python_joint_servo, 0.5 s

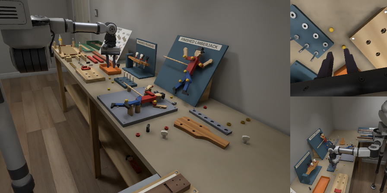R joints -77 100 93 89 81 87 -64, 714 302 99, 0 0 -100, -79 61 0, 26. Torso joints 637. Base. Camera 122 -712 440, 60 68 -43, 77 -64 5
arm.servo_j([-1.345, 1.738, 1.626, 1.553, 1.406, 1.516, -1.118])
arm.gripper.move(0.026)
torso.move(0.637)
base.move(0.000, 0.000, 0.000)

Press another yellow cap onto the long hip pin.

arm.servo_j([-1.342, 1.666, 1.697, 1.498, 1.475, 1.446, -1.063])
